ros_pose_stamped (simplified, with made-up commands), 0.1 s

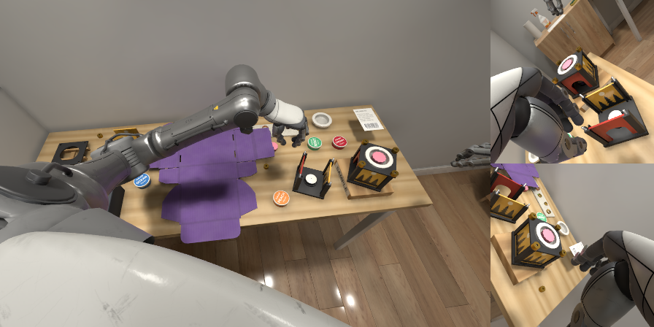R 585 -375 1045, 25 -6 -97, 56 82 9, 104, tips 9 -10 133, 25 112 135, 7 113 135, -11 113 131. L 562 82 992, 14 -9 -99, -36 92 -13, 15, tips 16 -35 135, 26 -66 135, 7 -66 135, -11 -43 71. Base. Head 24 56. Camera 120 27 1511, 51 23 -83, 40 -92 0
right_pose: {position: {x: 0.5845, y: -0.3753, z: 1.0451}, orientation: {x: 0.297, y: 0.946, z: 0.007, w: 0.129}}
right_gripper: {position: 0.1037}
right_thumb: {thumb_x: 0.0088, thumb_y: -0.0100, thumb_z: 0.1331}
right_index: {index_x: 0.0249, index_y: 0.1123, index_z: 0.1349}
right_middle: {middle_x: 0.0065, middle_y: 0.1127, middle_z: 0.1353}
right_ring: {ring_x: -0.0114, ring_y: 0.1131, ring_z: 0.1313}
left_pose: {position: {x: 0.5615, y: 0.0822, z: 0.9921}, orientation: {x: -0.186, y: 0.979, z: -0.057, w: 0.058}}
left_gripper: {position: 0.0150}
left_thumb: {thumb_x: 0.0159, thumb_y: -0.0348, thumb_z: 0.1345}
left_index: {index_x: 0.0256, index_y: -0.0659, index_z: 0.1352}
left_middle: {middle_x: 0.0066, middle_y: -0.0662, middle_z: 0.1351}
left_ring: {ring_x: -0.0106, ring_y: -0.0433, ring_z: 0.0712}
base: {forward: 0.0000, left: 0.0000, turn_left: 0.000}
head: {pan: 0.415, tilt: 0.977}

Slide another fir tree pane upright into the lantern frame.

right_pose: {position: {x: 0.5844, y: -0.3752, z: 1.0453}, orientation: {x: 0.297, y: 0.946, z: 0.007, w: 0.129}}
right_index: {index_x: 0.0249, index_y: 0.1122, index_z: 0.1349}
left_pose: {position: {x: 0.5571, y: 0.1328, z: 0.9937}, orientation: {x: -0.257, y: 0.963, z: -0.050, w: 0.070}}
left_thumb: {thumb_x: 0.0163, thumb_y: -0.0348, thumb_z: 0.1346}
left_index: {index_x: 0.0257, index_y: -0.0658, index_z: 0.1352}
head: {pan: 0.413, tilt: 0.977}
